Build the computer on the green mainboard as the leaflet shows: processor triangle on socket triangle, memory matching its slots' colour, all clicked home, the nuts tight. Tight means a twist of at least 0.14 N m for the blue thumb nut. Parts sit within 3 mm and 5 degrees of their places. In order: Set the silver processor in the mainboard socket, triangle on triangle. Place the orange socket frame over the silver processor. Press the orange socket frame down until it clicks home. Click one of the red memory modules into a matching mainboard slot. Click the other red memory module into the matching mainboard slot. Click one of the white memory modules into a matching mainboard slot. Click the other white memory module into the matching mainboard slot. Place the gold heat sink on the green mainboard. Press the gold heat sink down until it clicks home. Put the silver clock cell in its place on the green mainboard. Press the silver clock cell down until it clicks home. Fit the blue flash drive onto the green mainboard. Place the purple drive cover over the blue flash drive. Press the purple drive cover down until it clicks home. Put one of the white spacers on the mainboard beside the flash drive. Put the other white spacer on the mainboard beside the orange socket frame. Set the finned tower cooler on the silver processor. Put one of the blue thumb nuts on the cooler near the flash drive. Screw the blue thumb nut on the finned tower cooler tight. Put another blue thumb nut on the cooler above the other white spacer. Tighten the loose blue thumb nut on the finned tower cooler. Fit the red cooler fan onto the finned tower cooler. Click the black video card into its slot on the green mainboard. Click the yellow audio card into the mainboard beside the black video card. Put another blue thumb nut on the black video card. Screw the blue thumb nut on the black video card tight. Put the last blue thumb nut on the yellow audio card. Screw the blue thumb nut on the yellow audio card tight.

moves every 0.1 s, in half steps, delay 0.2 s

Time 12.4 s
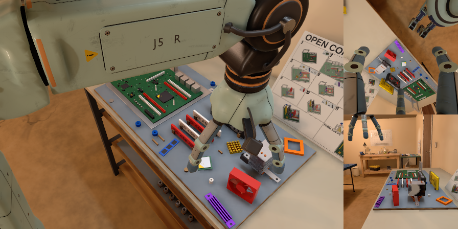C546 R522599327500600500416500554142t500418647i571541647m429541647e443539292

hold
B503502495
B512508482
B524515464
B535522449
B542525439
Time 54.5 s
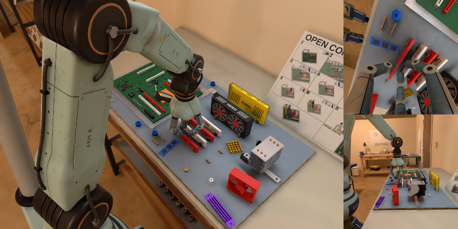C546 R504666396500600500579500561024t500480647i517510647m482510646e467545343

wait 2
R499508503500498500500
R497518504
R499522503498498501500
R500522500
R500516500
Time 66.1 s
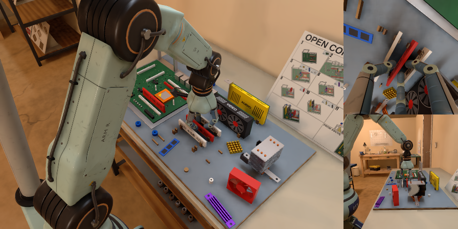C546 R517672407500600500578500563023t500480647i517510647m483510647e477552355

hold
Rt500505500i496497500m504497500
Rt500505500i495497500m505498500
Rt500505500m505498500
Rt500500499i495497500m505497500
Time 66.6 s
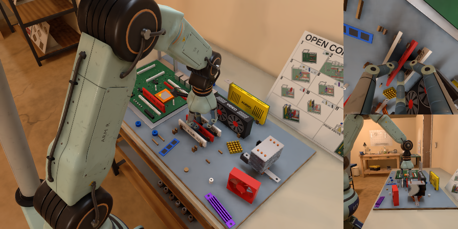C546 R517672407500600500578500563012t500486647i512507647m488507647e477552355

Rt500499499i494497499m500500499
Ri494496499m499500499
Ri494496499
Rt500504498i496496497m505497498
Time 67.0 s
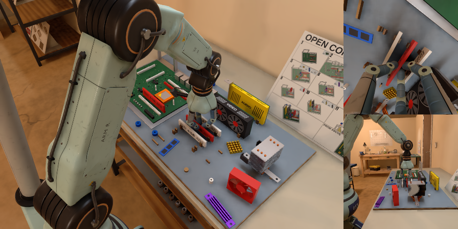C546 R517672407500600500578500563009t500485647i508506648m489507646e477552355

Rt500510496i489492492m513492494
Rt500515492i482489486m519489488
Rt500516491i481488485m518489487
Rm517489488
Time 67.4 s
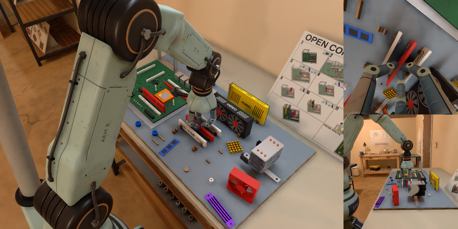C546 R517672407500600500578500563003t500486646i506504646m494505645e477552355

Ri482488486
Rt500515492
hold
R500494500
R500482500
R500472500
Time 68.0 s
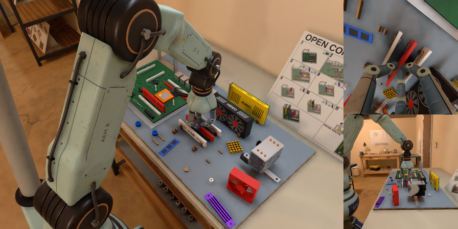C546 R517671407500600500578500563002t500487646i505504646m494504645e476552355

R501468502
R494470514
R486474534
R476480559
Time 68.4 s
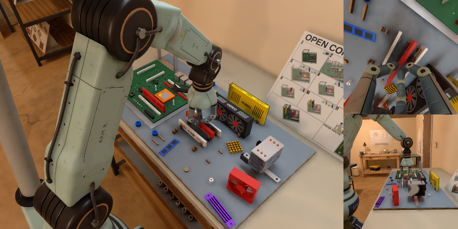C546 R517665408500600500578500562002t500487646i505504646m494504645e474550352

R467484584498500501500
R460488597
R460494601
R458500602
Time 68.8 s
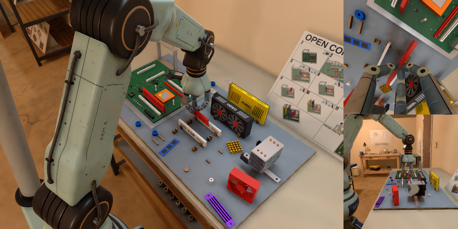C546 R511661422500600499578500563002t500487646i505504646m494504645e474553360

R458504602
R460506597
R467510584
R475510565
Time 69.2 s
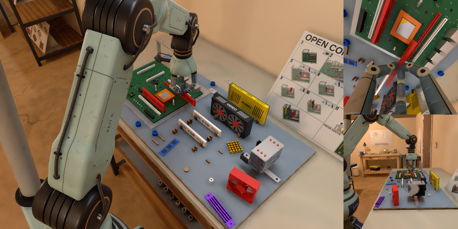C546 R502661444500600499578501563002t500487646i505504646m494504645e473562374

R483506542
R491504522
hold
hold
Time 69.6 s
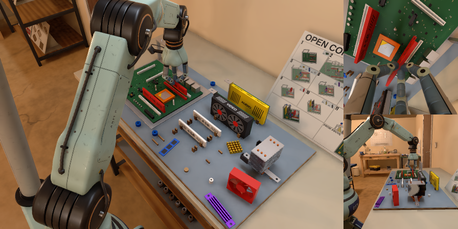C546 R497663457500600499578501562002t500487646i505504646m494504645e472568381

R500498500
hold
R500500500
hold
hold
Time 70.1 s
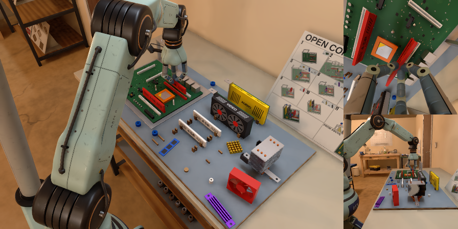C546 R497663457500600500578500563002t500487646i505504646m494504645e472568381

hold
R501502502
R501504502502502499500
R501506502
R500508500
R500510500
R500510500
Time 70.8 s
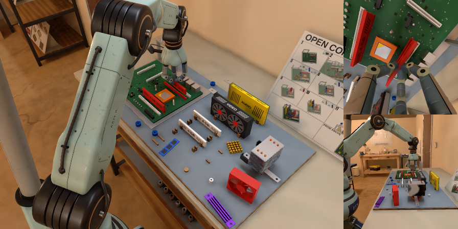C546 R497664458500600500579499562002t500487646i505504646m494504645e472568381

R500508500
R500508500
R500508500
R500510500
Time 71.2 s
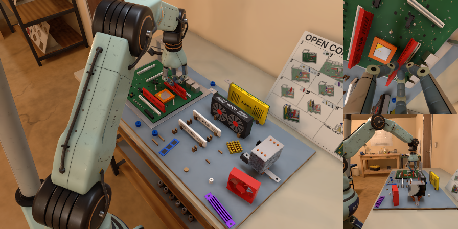C546 R497666458500600500579500562002t500487646i505504646m494504645e472569382

R500510500
R500508500
R500508500
R500510500
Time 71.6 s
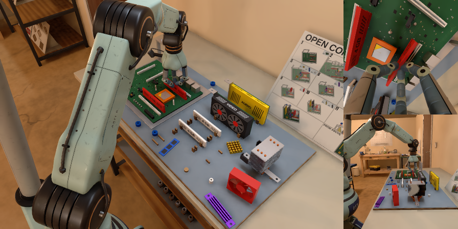C546 R497668458500600500579499562002t500487646i505504646m494504645e473569382

R500512500
R499514498
R500516500
R500520500
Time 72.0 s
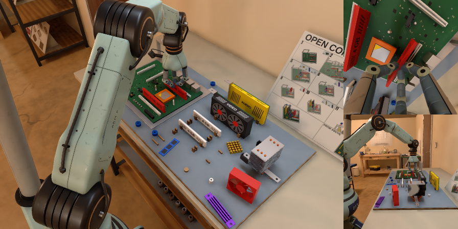C546 R497669458500600501579499562002t500487645i505505646m494505645e473569382

R500522500
R499522498
R499522498
R500522500
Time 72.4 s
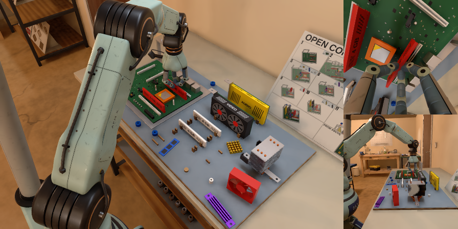C546 R497669458500600501579499562002t500488645i505505645m495505645e473570383

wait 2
R499510498t500507497i491494494m508494495
R499502498t500500501i499500500m501500500
R499502498t500498500i501501500m498501500
R499502498t500497500i503501500m497501500
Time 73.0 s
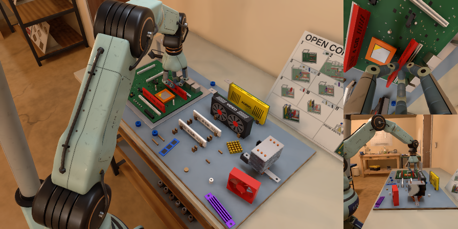C546 R497669458500600500579499562004t500487645i506506646m494506645e473569382

Ri502500499
hold
R500500500t500502500
hold
Ri501499500
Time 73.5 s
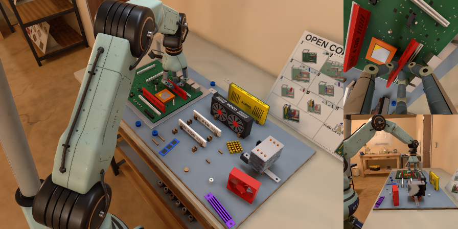C546 R497669458500600500579499562008t500486645i508508645m492508645e473569382

Rt500501499
R500498500m499499499
R500490500t500501499
R500482500
R500478500m499499500
R500478500i500499500
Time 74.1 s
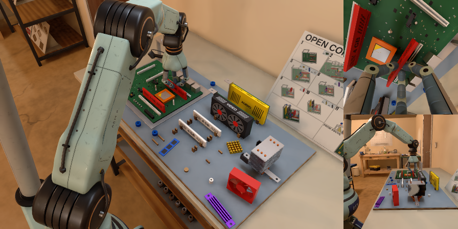C546 R497667458500600500579499562008t500486645i509507646m491507644e473569382

R500486500t500499501i504502501m497501502
Rt500497502i505502501m496502502
Rm496502502
Rt500498501m497501501
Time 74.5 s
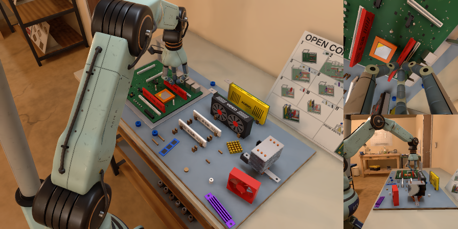C546 R497664457500600500579499562010t500486645i511508646m489507645e472568381

Rt500498501i502500501m497501501
Rt500485504i513507504m486507504
Rt500454504i540523504m460523504
Rt500426491i565538492m435537492
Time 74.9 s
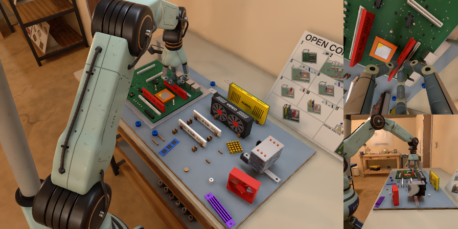C546 R497664457500600500579499562032t500475649i520512649m479512649e472568381

Rt500429480i567538479m433538479
Rt500452477i547527476m453527477
Rt500477484i523513483
Rt500490492
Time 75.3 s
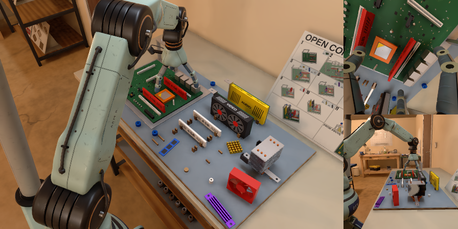C546 R497664457500600500579499562142t500401635i591552633m409552633e472568381

hold
Rt500493494
Rt500498497
R501500493t500512510i490494508m510494507
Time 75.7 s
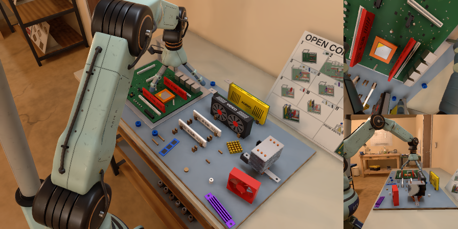C546 R497664457500600500579499562142t500391627i595555629m404555629e472568381

R502498477499500503500t500512510i489493509m512493508
R505496453496500505500t500510508i489494508
R510496423493500508500t500507505i492496506m508495506
R512496404494500510500t500506504i494497504m505497504
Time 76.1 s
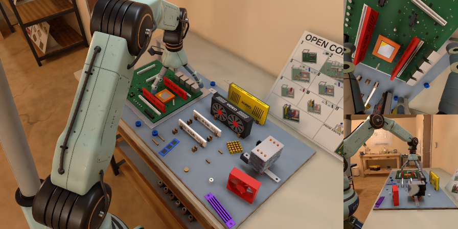C546 R498664452499600499578502562142t500402637i585549637m415549636e473565378

R511496398493500508500t500505503
R510498396491500509500t500506503i490494505m508496504
R511502398489500510500t500501501i499499500m501499501
R512504395489500510500t500505502i491495504m509495504
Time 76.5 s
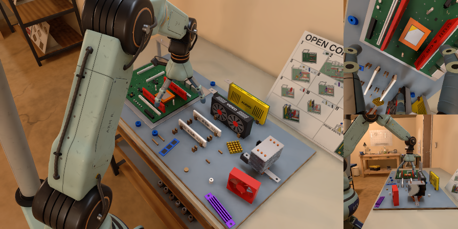C546 R500663430492600494578510562142t500408641i578545642m421545641e473556366

R514504394491500509500t500499499i504502498m498501499
R512504400491498509500t500499499
R510504414491498509500t500497499
R508504433495500507500
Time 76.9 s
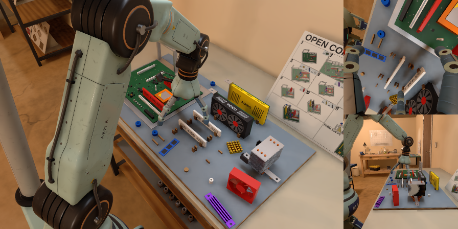C546 R502664407485598488577519561142t500410641i577544642m423544642e473551355

R506504454496500505500
R501502475
R500500491
hold
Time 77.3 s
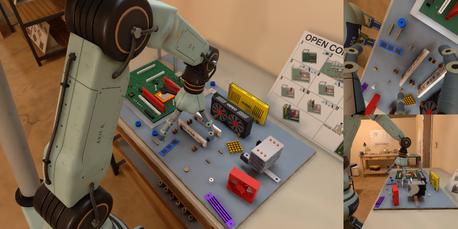C546 R503665396481597486576523561142t500408641i579545641m421545641e473549351

hold
hold
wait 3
R499510498498500501500
R496518497
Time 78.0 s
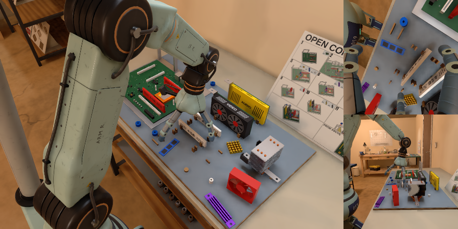C546 R503665396481597485576524561142t500408641i579546641m421545641e473549351

R496520497
R495520496
R496516497
R497512499
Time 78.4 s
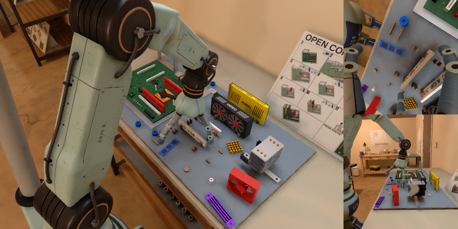C546 R502669395481597485576524561142t500408641i579546641m421545641e475550353

hold
hold
hold
Rt500507504i491495506m508495506
hold
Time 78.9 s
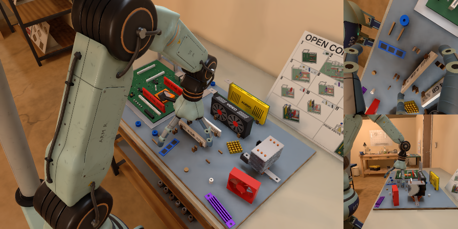C546 R502670395481597485576524561142t500408641i579546641m421545641e475551353

Ri497498503
Ri501501499m500501499
Rt500502501i501501499
Rt500502501m499501499
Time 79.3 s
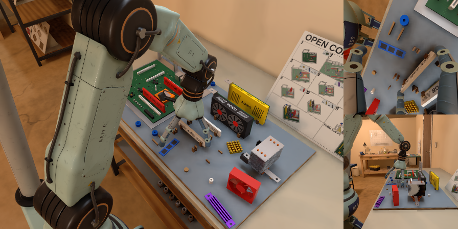C546 R502670395481597485576524561142t500415645i575543645m426542645e475551353

Rt500499500i498499501m501500501
Rt500506502i489494505m510494505
Rt500517505i475486508m525486508
Rt500528506i461478507m538478507
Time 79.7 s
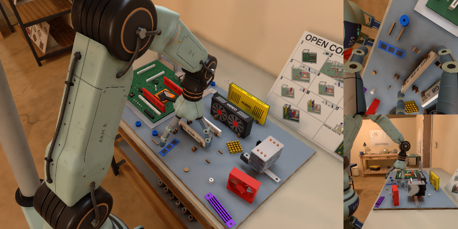C546 R502670395481597485576524561142t500417646i574542645m426542645e475551353

Rt500525504i459478506m540479506
Rt500487496i498503500m502503500
Ri499504500m501504500
Ri499505500m502505500
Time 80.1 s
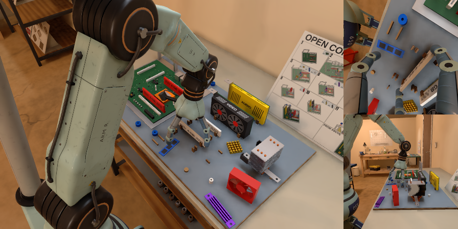C546 R503670395481597485576524561131t500440651i572535646m428535646e475551353

Ri496504501m504504501
Ri495502502m505502502
Rt500499500i494501502m506501502
Ri493500503m507500503
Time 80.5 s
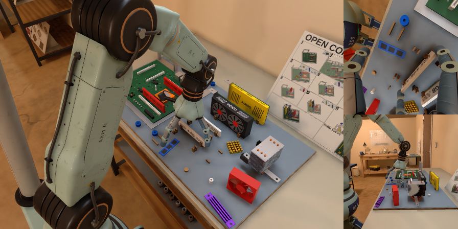C546 R502670395481597485576524561142t500419646i574543645m426543645e475551353

R500494500i492499503m507499503
R500482500m508498503
R500472500i491498503m509498503
R500464500i491497503m509497503
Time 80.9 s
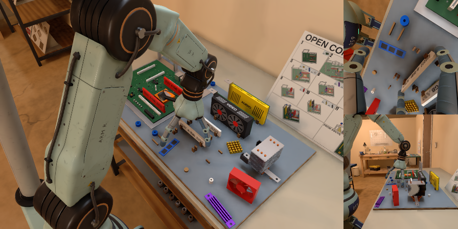C546 R502667395481597485576524561142t500419646i573543645m427543645e474550352

R488460511i490497503m510497503
R472462528m510497504
R454466546i489497504m511498504
R437470561m511498504
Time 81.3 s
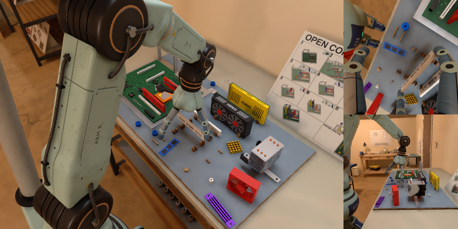C546 R498659399481597485576524561142t500419646i573542645m427541645e471548350

R428480570i488497504m512497504
R424490572
R424500575501502502500i487497504m513497504
R422510576m514497504
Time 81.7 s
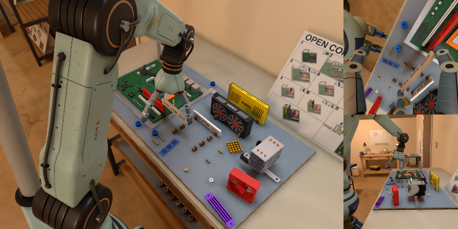C546 R484655412482597484576524561142t500419647i573541646m427541646e467548354

R427518569i486497504
R438522559m514498504
R453522544i485498505m515498505
R470516529i485498505
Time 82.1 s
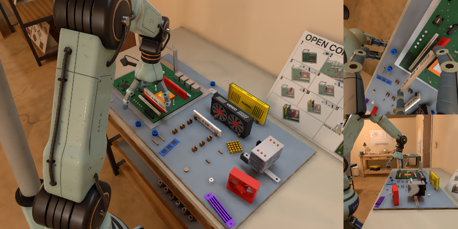C546 R467659428481597484576524560142t500419647i573540646m427541646e465553364

R485510514i484498505m516498505
R496504506
Ri483498505m517498505
hold
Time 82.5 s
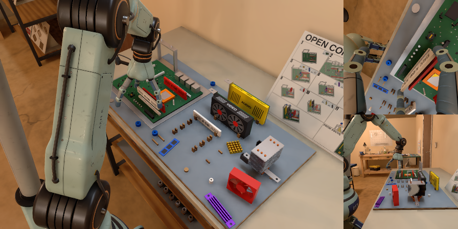C546 R464661431481597484576524560142t500419647i573540646m427541646e464555368

Ri482498505m518498505
hold
Ri481498505m519497505
hold
Ri480498505m520497505
hold
Ri479498505m520497505
Rm521497505
R500498500i478497505
R500498500498500501500
R503498501497500504500i477497505m522498505
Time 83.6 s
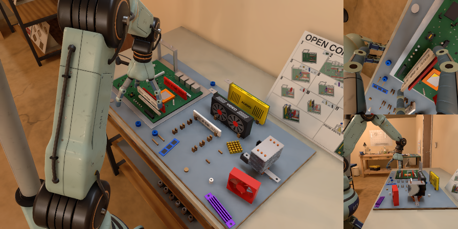C546 R464661431481597485576524560142t500419647i572541646m428541646e464555368

hold
Rm523497505
Ri477498506
Ri476498506m524497506
